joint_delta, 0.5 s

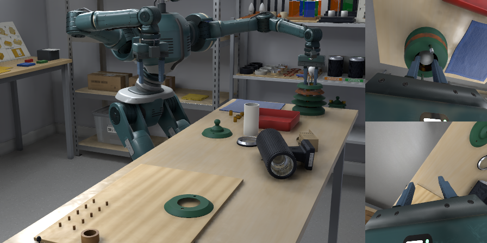R joints 134 67 -125 92 -74 95 -140, 443 -418 1005, 0 0 -100, 32 95 0, 60. L joints 105 56 -114 71 102 -82 125, 530 429 888, 1 -1 -100, -92 -39 0, 31. Torso joints 316. Base. Camera 1707 -1483 1311, -70 67 -27, 69 72 -1

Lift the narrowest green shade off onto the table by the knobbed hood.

L497500500500499503500513 B500500500
